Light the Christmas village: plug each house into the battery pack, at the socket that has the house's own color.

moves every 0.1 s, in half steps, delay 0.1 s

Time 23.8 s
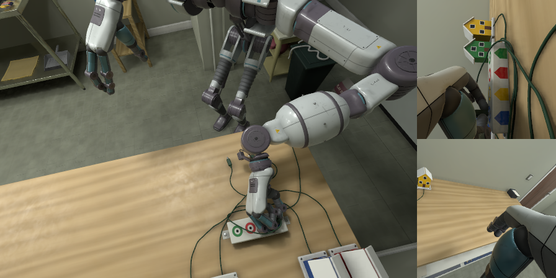C560 R432589363499600500445499417119t521486652i530630654m506630655e362559460 L537656270561558446554519582000t518455633i527429638m509445579e623607361

hold
hold
L502514498e498492498
L500504500t510471483
L500502500t509479488i505522484m500500503
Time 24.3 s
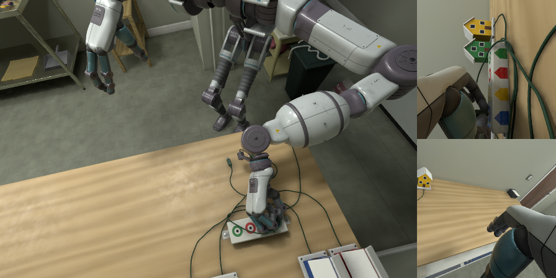C560 R432589363499600500445499417119t521486652i530630654m506630655e362559460 L537656270561558447554519582000t519456633i527429638m509445579e623607361

Lt506495496i501505493m500500507
Lt505507500i499492497m500503510
Lt505508501i499490498m499501510
Lt504509502i499491500m499500509
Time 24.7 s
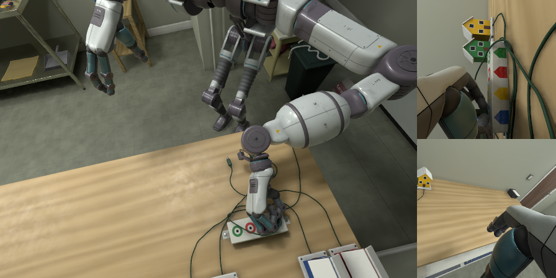C560 R433589363499600500445499417119t521486652i530630654m506630655e362559460 L537656270562558447554518582002t523458632i527425634m509447588e623606361

Lt503507502i500496501
Lm500498505
L502502500t503504501i500501500
L504498498504500496500m500499502
